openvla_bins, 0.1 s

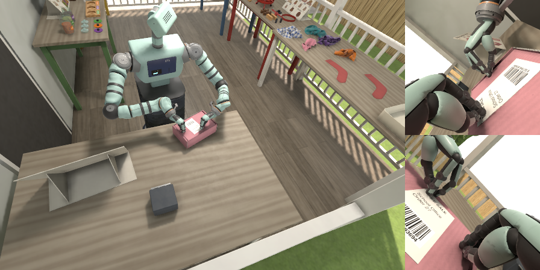R -116 -24 1213, 23 80 55, 66 28 -69, 0, tips 12 38 101, 20 41 105, 4 37 102. L -6 -49 1239, -37 78 51, 62 -20 76, 0, tips 10 -40 101, 19 -39 104, 1 -44 107. Base. Camera 1839, 7 -61 -79

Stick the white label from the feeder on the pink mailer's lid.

128 128 128 128 128 128 0 129 135 124 127 123 125 128 126 126 128 128 128 128 128 128 1 128 127 128 128 128 128 128 129 128 128 128 128
